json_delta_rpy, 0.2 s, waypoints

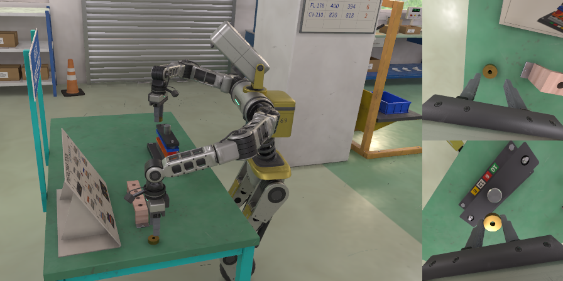R 442 -129 199, 1 0 -100, 41 91 1, 35. L 485 499 54, -1 0 -100, 13 -99 0, 52. Base. Camera 535 1621 861, -18 -90 -40, -98 17 6

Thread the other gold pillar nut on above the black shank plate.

{"right": {"position": {"x": -13.6, "y": -36.8, "z": -15.0}, "rotation": {"roll": -0.4, "pitch": 0.3, "yaw": 16.5}, "grip": 0.00}, "left": {"position": {"x": 4.3, "y": 7.9, "z": -4.0}, "rotation": {"roll": 0.4, "pitch": -0.3, "yaw": 1.5}}}
